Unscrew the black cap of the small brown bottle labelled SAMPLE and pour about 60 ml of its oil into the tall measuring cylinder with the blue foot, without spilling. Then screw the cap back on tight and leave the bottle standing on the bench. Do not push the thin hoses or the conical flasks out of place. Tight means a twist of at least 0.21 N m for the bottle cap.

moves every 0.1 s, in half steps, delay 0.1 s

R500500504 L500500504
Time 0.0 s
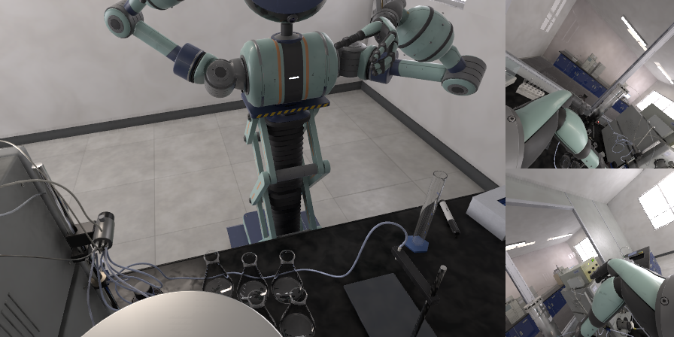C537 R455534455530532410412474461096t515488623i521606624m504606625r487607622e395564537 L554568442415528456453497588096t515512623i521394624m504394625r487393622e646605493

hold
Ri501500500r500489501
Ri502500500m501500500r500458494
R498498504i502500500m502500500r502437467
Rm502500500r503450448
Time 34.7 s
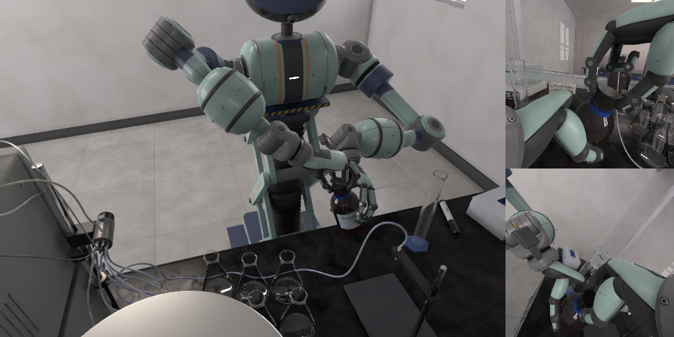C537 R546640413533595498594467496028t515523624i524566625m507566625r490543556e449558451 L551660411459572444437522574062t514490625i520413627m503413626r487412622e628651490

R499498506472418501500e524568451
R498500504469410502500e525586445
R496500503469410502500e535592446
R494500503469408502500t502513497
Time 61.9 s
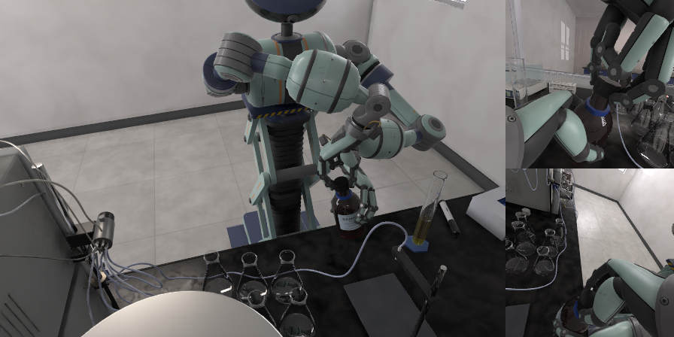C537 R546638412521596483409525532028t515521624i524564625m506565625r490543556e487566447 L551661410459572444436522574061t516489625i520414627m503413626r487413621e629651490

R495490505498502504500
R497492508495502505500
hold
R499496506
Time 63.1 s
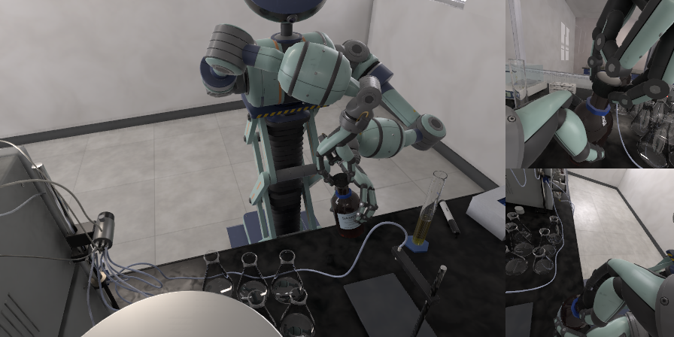C537 R546636414527593476413534537028t514522624i524564624m506565626r490543556e483562448 L551661410459572444437522574061t517489625i520414627m503413626r487413621e629650490

R502504500498492502500
R500502500500488504500t502515497i498492498m501494498
R498500500501484504500
R500500498503482504500
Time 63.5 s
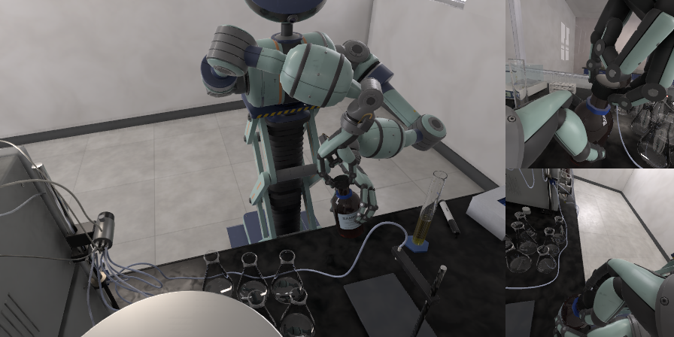C537 R546637413526594478410532531029t514522624i524564625m506565626r490543556e484563448 L552661410459572444437522574061t518489625i520414627m503413626r487413621e629650490

R500500498507480507500
R500500500509482505500 Lt500456487
R500500500510492503500
R500500502512502501500
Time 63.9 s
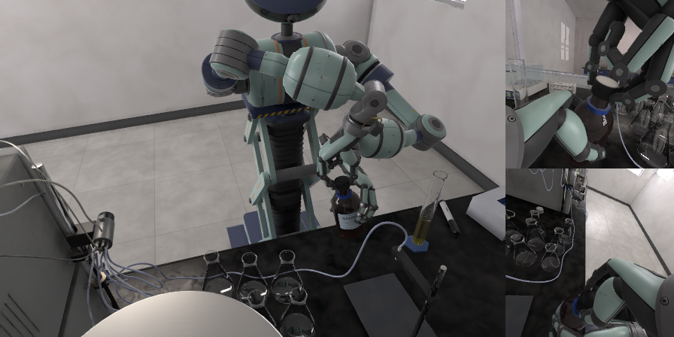C537 R546637413525596487406527520029t514521624i523565625m507565626r490543556e485565447 L552661410459572444437522574061t518489625i520414627m503413626r487413621e629650490

R500502504510508501500
R500502504504512500500
R500502504502514500500
R499502506502512498500
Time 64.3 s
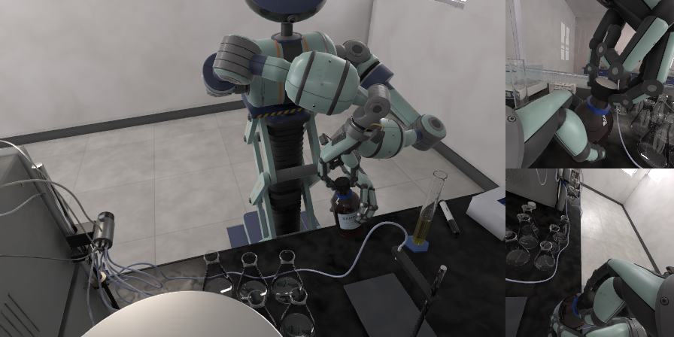C537 R547638413524597491407525528029t514521624i523565625m507565626r490543556e487568446 L552661410459572444437522574061t518489625i520414627m503413626r487413621e629650490

Lt499456488
R498498504500502500500
Rt503515497
hold
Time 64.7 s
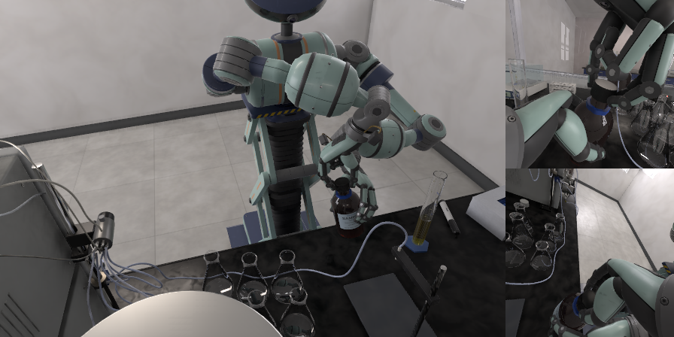C537 R547638413523597491409525532029t514521624i523565625m507565626r490543556e487568445 L551661410459572444437522574061t517489625i520414627m503413626r487413622e629650490

hold
R500502504
R500506504
R500506504
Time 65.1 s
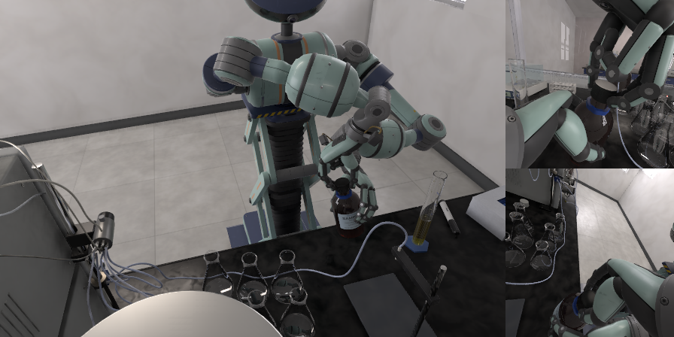C537 R547639413523597491409525532029t516521624i523565625m507565626r490543556e487568445 L552661410459572444437522574061t517489625i520414627m503413626r487413622e629650490

R501506504500504500500
R501504504504516499500
R500500504508534497500
R500500504513554496500 L498494504498498500500
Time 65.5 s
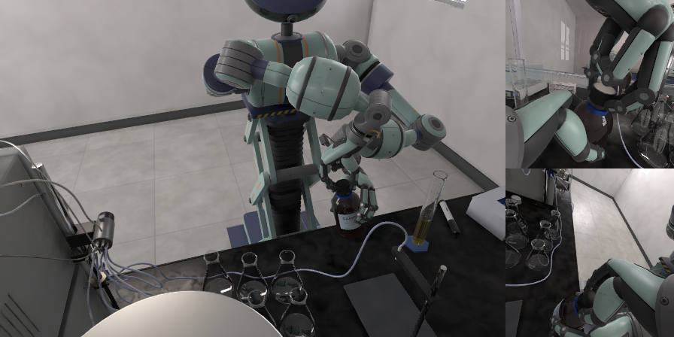C537 R547640413523597491412525541029t515522624i523565625m507565626r490543556e488570445 L552661410459572444437522574061t517489625i520414627m503413626r487413622e629650490

R499502506517570496500e512540485
R499500506521584494500 L498496504498496500500
R501500506523594495500
R501500506523598493500 L497496506500496500500
